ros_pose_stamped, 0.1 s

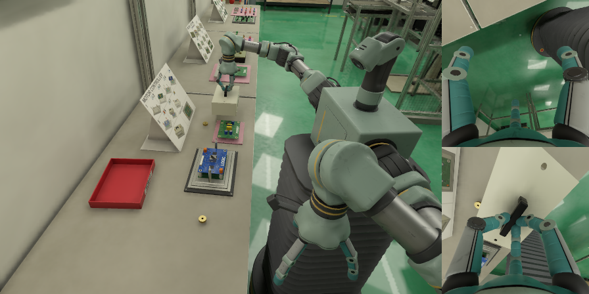R 363 -651 172, 0 1 -100, -98 18 0, 9, tips 0 -18 146, 7 6 143, -8 6 143. L 299 395 312, 0 0 -100, 0 -100 0, 142, tips 0 82 147, 71 -41 147, -71 -41 147. Base. Camera 504 694 823, -7 -79 -61, -100 7 1
right_pose: {position: {x: 0.3631, y: -0.6513, z: 0.1722}, orientation: {x: -0.639, y: 0.769, z: 0.005, w: 0.003}}
right_gripper: {position: 0.0086}
right_thumb: {thumb_x: 0.0000, thumb_y: -0.0183, thumb_z: 0.1460}
right_index: {index_x: 0.0068, index_y: 0.0058, index_z: 0.1430}
right_middle: {middle_x: -0.0078, middle_y: 0.0057, middle_z: 0.1429}
left_pose: {position: {x: 0.2989, y: 0.3951, z: 0.3117}, orientation: {x: 1.000, y: 0.000, z: -0.001, w: 0.000}}
left_gripper: {position: 0.1421}
left_thumb: {thumb_x: 0.0000, thumb_y: 0.0820, thumb_z: 0.1466}
left_index: {index_x: 0.0711, index_y: -0.0410, index_z: 0.1465}
left_middle: {middle_x: -0.0711, middle_y: -0.0411, middle_z: 0.1465}
base: {forward: 0.0000, left: 0.0000, turn_left: 0.000}

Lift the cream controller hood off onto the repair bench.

right_pose: {position: {x: 0.3508, y: -0.7120, z: 0.1513}, orientation: {x: -0.640, y: 0.769, z: 0.001, w: 0.000}}
right_gripper: {position: 0.0000}
right_thumb: {thumb_x: 0.0000, thumb_y: 0.0037, thumb_z: 0.1332}
right_index: {index_x: 0.0058, index_y: -0.0092, index_z: 0.1380}
right_middle: {middle_x: -0.0054, middle_y: -0.0082, middle_z: 0.1372}
left_pose: {position: {x: 0.2989, y: 0.3951, z: 0.3116}, orientation: {x: 1.000, y: 0.000, z: -0.002, w: 0.001}}
